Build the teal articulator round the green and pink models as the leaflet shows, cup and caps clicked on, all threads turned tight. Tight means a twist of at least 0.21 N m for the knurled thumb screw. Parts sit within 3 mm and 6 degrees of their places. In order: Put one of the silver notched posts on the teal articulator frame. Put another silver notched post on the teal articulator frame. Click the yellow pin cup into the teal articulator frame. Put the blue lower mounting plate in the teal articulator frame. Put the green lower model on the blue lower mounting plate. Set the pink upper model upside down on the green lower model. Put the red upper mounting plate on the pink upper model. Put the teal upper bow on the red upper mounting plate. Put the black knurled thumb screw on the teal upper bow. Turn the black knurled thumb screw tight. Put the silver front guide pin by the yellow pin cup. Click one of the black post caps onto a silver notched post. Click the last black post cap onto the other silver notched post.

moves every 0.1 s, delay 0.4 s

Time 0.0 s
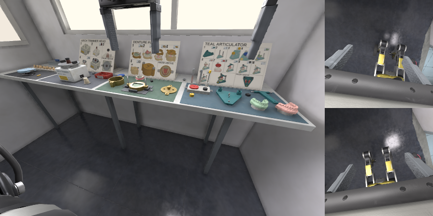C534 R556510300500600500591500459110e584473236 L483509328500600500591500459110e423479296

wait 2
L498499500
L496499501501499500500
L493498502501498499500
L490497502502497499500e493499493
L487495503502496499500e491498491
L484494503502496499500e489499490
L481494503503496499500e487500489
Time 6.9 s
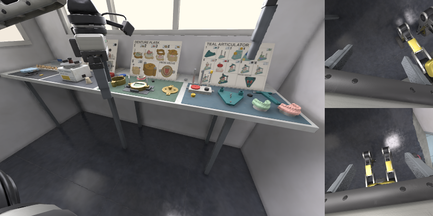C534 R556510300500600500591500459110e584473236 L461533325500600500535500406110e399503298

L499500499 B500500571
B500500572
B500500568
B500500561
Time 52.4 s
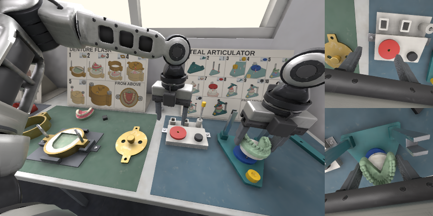C534 R564569301501600500596499471072e607499245 L508563323500600500595500470073e437495315

hold
R500502500
R500504501499499501500
R500505501
R500504500500500500500
R500505499
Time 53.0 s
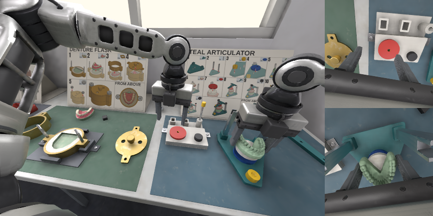C534 R563570301500600500596500471072e606500245 L508563323500600500595500470073e437495315

R500505500
hold
R500501500
hold
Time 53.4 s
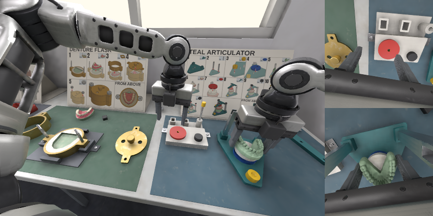C534 R563572302500600500596500472072e607501246 L508563323500600500595500470073e437495315

hold
R500501500500500500514
hold
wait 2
R500492500
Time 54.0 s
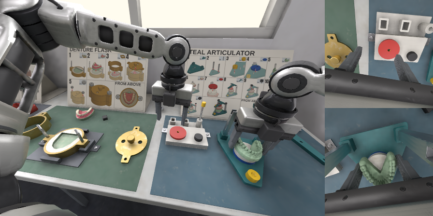C534 R564573302500600500596500472072e607501246 L508563323500600500595500470073e437495315

R500479500
R506469497500503500500
R516466492500508500500e505487480
R531474486500515500500e512491470
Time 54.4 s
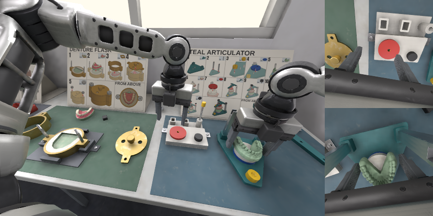C534 R563573301500600499596500472086e607501246 L508563323500600500595500470073e437495315

R546489479500523500500e520500461
R556499474500528500500e524509456
R558502473500529500500e522513455
R558503473499529500500e518515457
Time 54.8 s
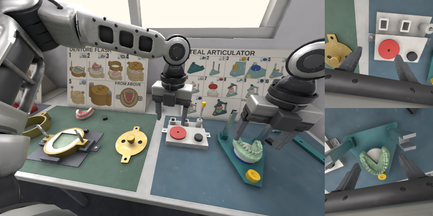C534 R568560299500600500593500464086e609497238 L508563323500600500595500470073e437495315

R558502473499530499500e516520460
R557502473500529499500e514525463
R555502474500528499500
R545506479499523499503
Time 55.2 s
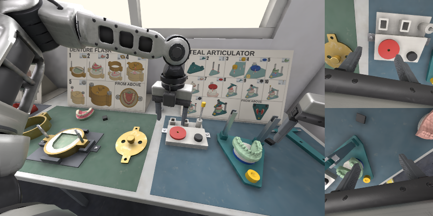C534 R592559288499600500571501429086e619502218 L508563323500600500595500470073e437495316

R530511487499515499500
R516512493500508499500
hold
R501501500
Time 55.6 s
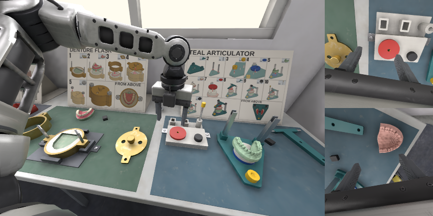C534 R616561277499600500535501406086e623512204 L508563323500600500595500470073e437495316

hold
hold
hold
hold
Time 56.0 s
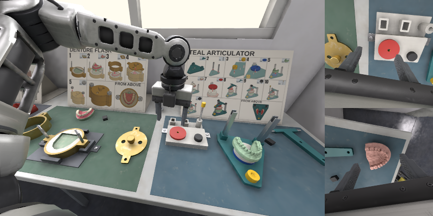C534 R622564274500600500525500403089e624514202 L508563323500600500595500470073e437495316

R499509499500504500500
R498518498500507501500e502510499
R499522499500505501500e502510499
R500521500e502509500
R500519500e502509501
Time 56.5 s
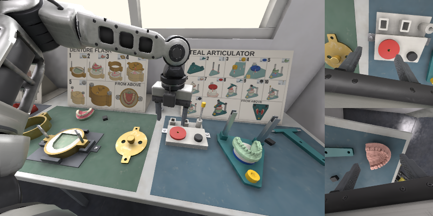C534 R622566274500600500523500403089e624515202 L508563323500600500595500470073e437495316

R500515500
R500508500
hold
hold
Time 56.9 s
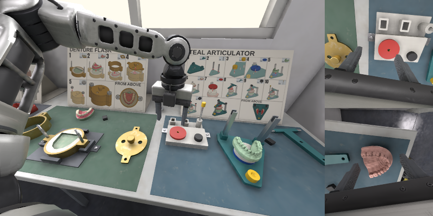C534 R621575274500600500519500402089e625519202 L508563323500600500595500470073e437495315

R500500500499500500460
R500500500500500500460
R500500500500500500460
R500500500500500500460
R500500500500500500490
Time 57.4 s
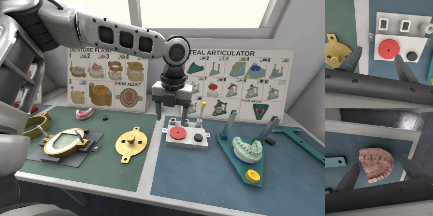C534 R621577274500600500519500402089e625520202 L508563323500600500595500470073e437495316

R500500500500500500490
R500500500500500500490
hold
hold
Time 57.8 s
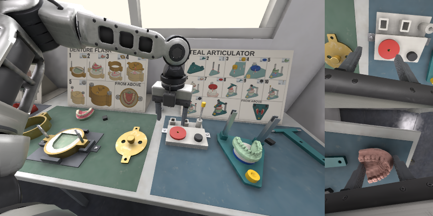C534 R621577274500600500519500402060e625520202 L508563323500600500595500470073e437495315

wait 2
R499485500 L505493501496501492500
R497469502501501501500 L512484502492501482503
R490458506503503505500 L518475503488502472500
R483455510504505510500 L524467503485503464500
R472457518505509517500 L526462504484503459500e467533501
R462461525507512523500 L525459506484503458500e474534501
R453467530508514528500e498493510 L525456506484503457500e481537503
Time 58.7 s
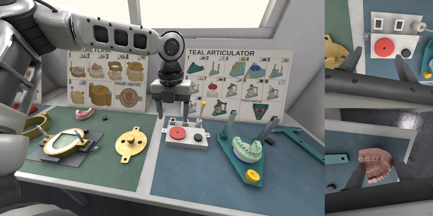C534 R620568274498600501517501402060e624517202 L511559323518598492593481470076e429501316

R448472533508515533500e499496509 L523455506484502457504
R447474534507514535500 L521458507485501460500e497546507
R448474533505513535500 L519462507487501464500e505553509
R448473534503513537500e501505506 L517471503490500473500e511545507
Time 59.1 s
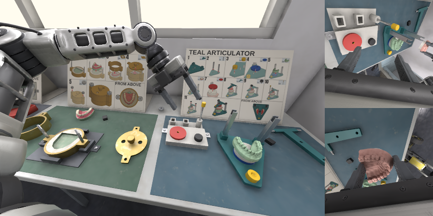C534 R607550283471595512501513401060e624513206 L522542325568566469562425478076e417516317

R447472534502511538500e504521516 L516481499493500482500e513531506
R448471533501509538500e505533523 L511491497496500491500e510516504
R450471533500507539500e503538526 L505498499
R451472531500505536500e499541532 L500499499500500499500
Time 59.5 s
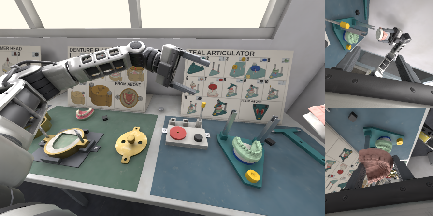C534 R584539297433568529473514405060e624514211 L531524328590513459512401495080e418535320

R454477528499503530500e494544535 Le500500500
R463486522499502520500e492534530
R471493515500501510500e492521523
R483497508501501504500
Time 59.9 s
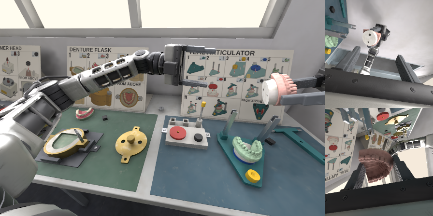C534 R561526312411522539459495409060e625529223 L534521328591500459501400500080e421539321

hold
R500501500500500500500
hold
L501500499
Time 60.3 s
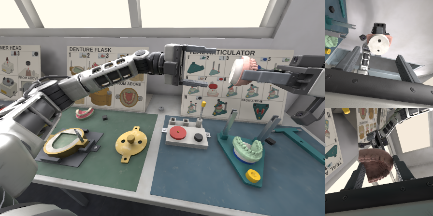C534 R546520320409500541460483410060e622538233 L534520328591500459500400500080e421539321

L507500497
L514499494e514507505
L519499492e518509506
L520500492e517509505
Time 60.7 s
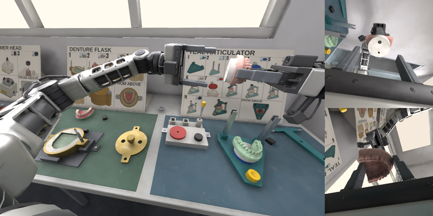C534 R546520321409500541460483410060e622538233 L534520328591500459500400500080e421539321

L517500492e515508504
L513500494
L507500497
L502500499
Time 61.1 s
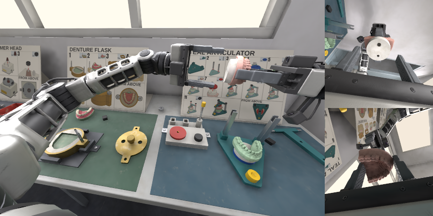C534 R546520321409500541460483410060e622539233 L541520325591500459500400500080e427542323

hold
L500500500500501500460
L500500500500501500460
L500500500500500500460
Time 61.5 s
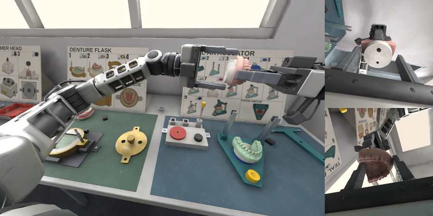C534 R546521321409500541460483410060e622539233 L545520323591500459500400500080e430543324

L500499499500500500490
L500499500500500500490
L500500500500500500490
hold
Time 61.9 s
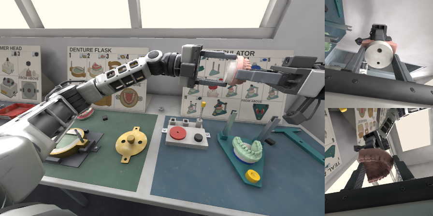C534 R546520321409500541460483410060e622539233 L545520323591500458500400500059e430543324

hold
hold
hold
R500500500500500500520
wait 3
R506500497e501505496 L494499502
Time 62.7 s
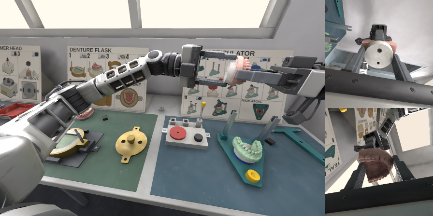C534 R546520321409499541460483410060e622539233 L545521323591500459500400500059e430543324

R518500492e503511489 L484499507e492511496
R531501487501500498500e504514483 L479501508502500504500e490512495
R540504485504500494500e504514482 L482505503506500512500e492495498
R544510487509499485495e501513489 L496507492510501522500
